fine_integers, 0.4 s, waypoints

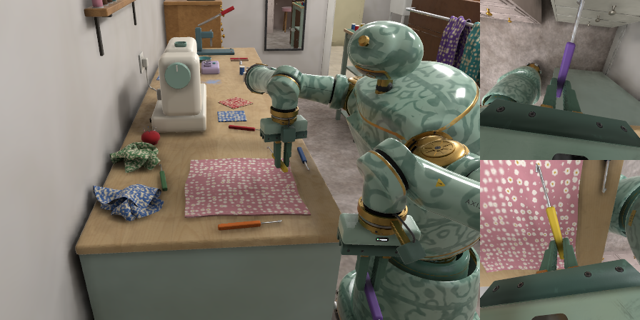R 450 -6 210, -1 0 -100, -99 -17 1, 13. L 379 432 213, -1 0 -100, 99 -12 0, 13. Base. Camera 623 902 686, -6 -89 -46, -100 7 0
44964,-576,21048,23960,-20210,-37,1296,37878,43220,21289,-23558,-20776,107,1294,0,0,0

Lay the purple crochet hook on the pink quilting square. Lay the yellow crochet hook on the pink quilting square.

56773,2235,18713,22453,-21928,-14,919,37898,43234,21276,-23559,-20778,121,853,5,9,-1
